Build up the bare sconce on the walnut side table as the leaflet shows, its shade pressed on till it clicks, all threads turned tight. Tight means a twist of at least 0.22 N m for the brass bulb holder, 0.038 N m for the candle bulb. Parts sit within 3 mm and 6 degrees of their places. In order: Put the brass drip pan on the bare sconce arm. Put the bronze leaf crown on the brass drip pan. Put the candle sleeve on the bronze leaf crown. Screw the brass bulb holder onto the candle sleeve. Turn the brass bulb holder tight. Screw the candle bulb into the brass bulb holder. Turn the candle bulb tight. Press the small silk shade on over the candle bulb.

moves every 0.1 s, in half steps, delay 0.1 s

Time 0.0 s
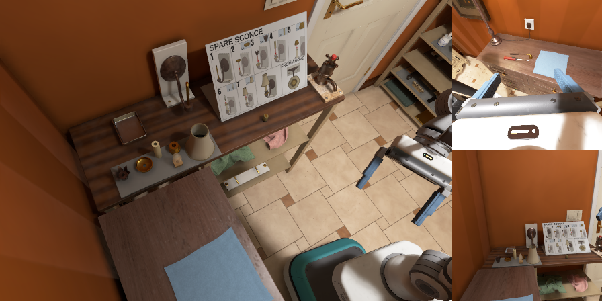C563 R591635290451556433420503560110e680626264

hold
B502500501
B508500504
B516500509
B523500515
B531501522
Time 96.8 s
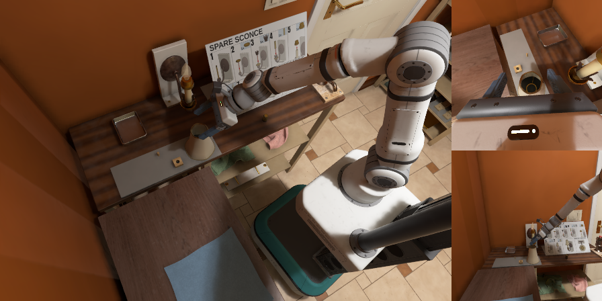C563 R493699371429569485480501598083e598597354

hold
R500498500
hold
R498506500
R495524503
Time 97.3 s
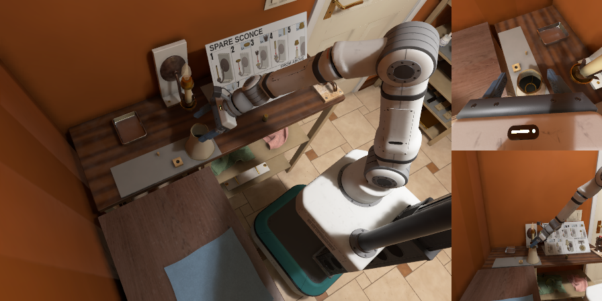C563 R493703371428568485480500598083e596598355

R491542506
R493550504
R494544501
R498534498
R500522500
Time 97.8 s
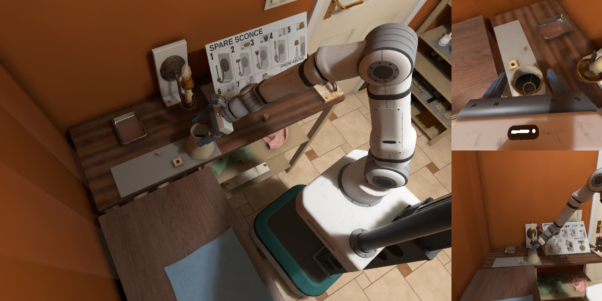C563 R492713372429568485480500598083e589602358

R500510500
hold
hold
R502500500500500500460
R502500500500500500460
R500498500500500500460
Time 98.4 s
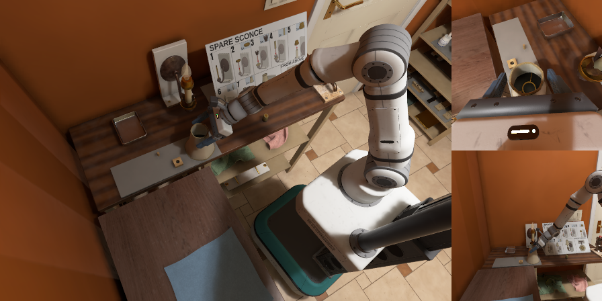C563 R492715372429568485480500598083e587604359

R500498500500500500460
R500500500500500500460
R500500500500500500490
R500500500500500500490
R500500500500500500490
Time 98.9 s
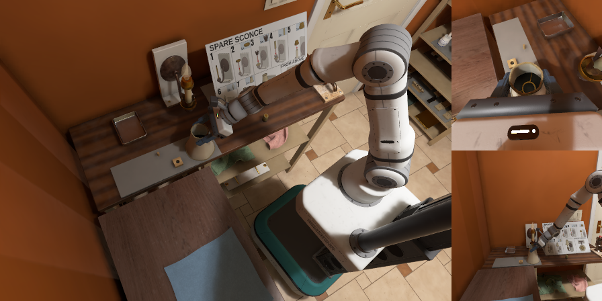C563 R492715372429568485480500598062e587604359

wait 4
R500468500
R500432500
R500396502
R499380504500502500500
R495374513500506498500
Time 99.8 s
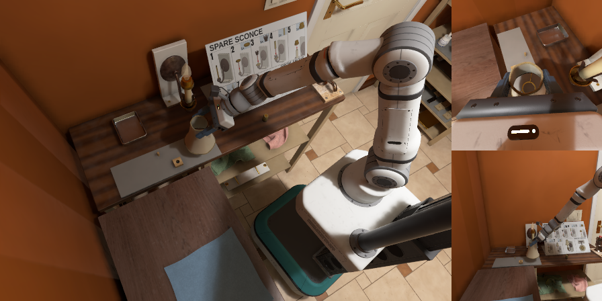C563 R492700372428568485480500598062e595599356

R493372522500510498500
R492374527502512500500
R492374527502514500500
R492374527500514498500
R490376529500514498500
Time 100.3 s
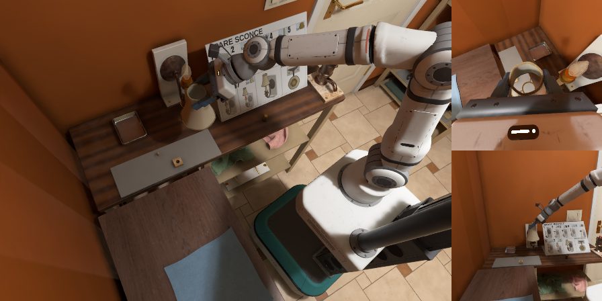C563 R489667378427568492489500599062e610593349

R483382543500514500500
R476396559500514500500
R468430585
R461466601
R464492592
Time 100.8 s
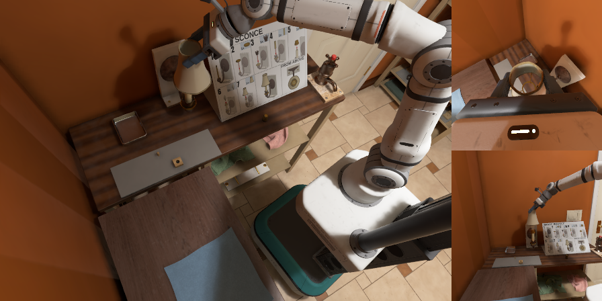C563 R484641393427569499499500600062e610593351

R472502568
R487502534
R496500511
hold
hold
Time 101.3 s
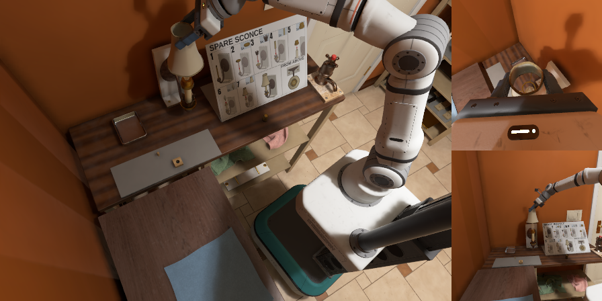C563 R479641405427568499499500600062e601597359

R500524502
R503548503
R503566503
R500568502
R500562500
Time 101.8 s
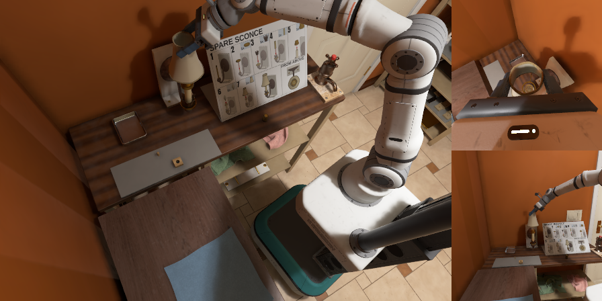C563 R479651406427568499499500600062e600597360

R500554498
R502544498
R502538500
R500530500
R498526500
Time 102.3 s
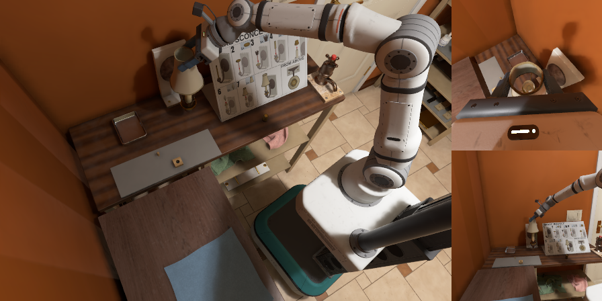C563 R479664406427569499499500600062e598599361

R498524498
R496530499
R494532499
hold
R494530499499500496500
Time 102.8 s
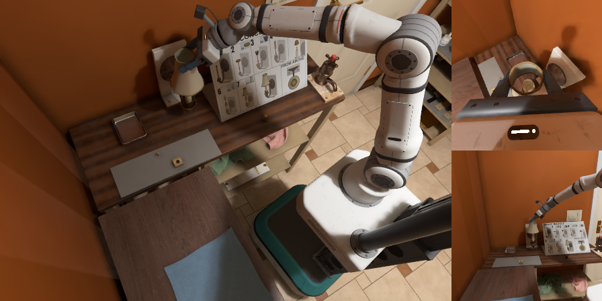C563 R479665406426567499499500600062e598599361

hold
hold
R494522499
R496512499
R496504499
R498496498
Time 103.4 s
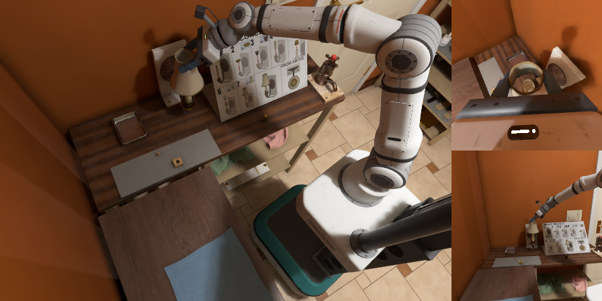C563 R479665406426567499499500600062e598599361

R498494498
hold
hold
R498496498
R498500498500500500521
hold
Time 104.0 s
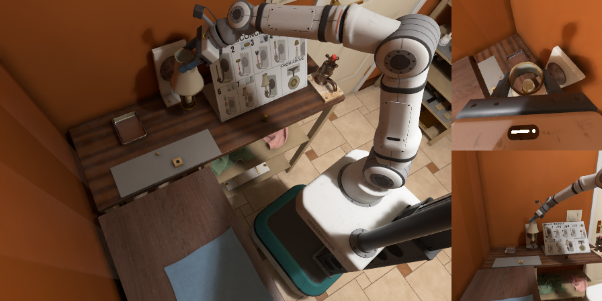C563 R479665406427568500499500600062e598599361

hold
hold
hold
hold
R504496501
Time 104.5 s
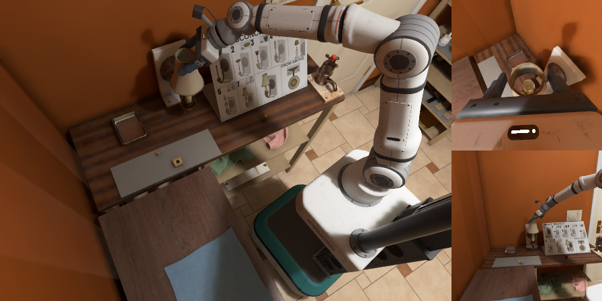C563 R479665406427569500499500600083e598599361

R525478501
R551456499
R580440492
R600438481
R609454465
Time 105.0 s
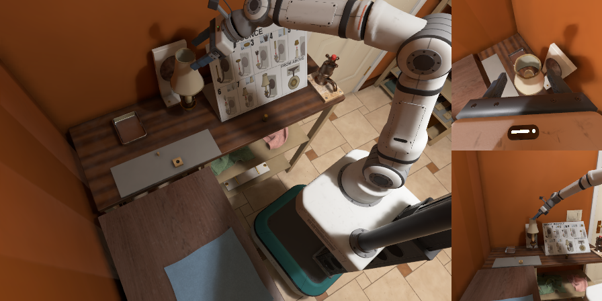C563 R491656405427568500499500600083e606595357

R609472455
R588486455
R564494467
R533500482
R513500493
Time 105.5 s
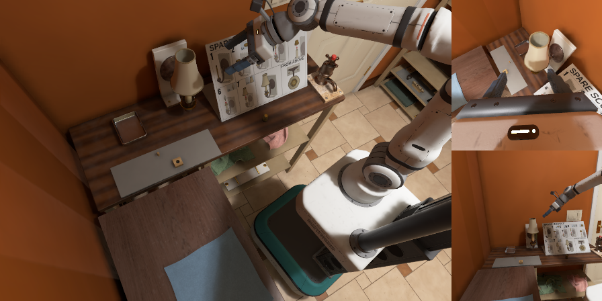C563 R513650396427568500499500600083e628589344

hold
hold
hold
hold
hold
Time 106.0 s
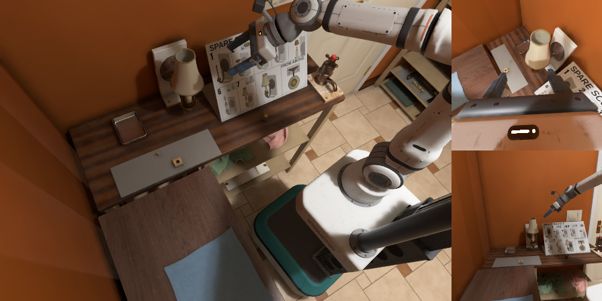C563 R514650395427569500499500600083e629589343

hold
hold
hold
hold
hold
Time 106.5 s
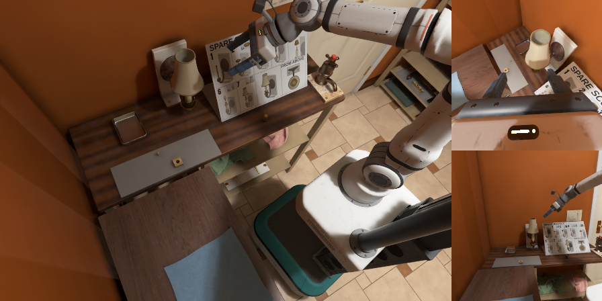C563 R514650395427569500499500600083e629589343

done
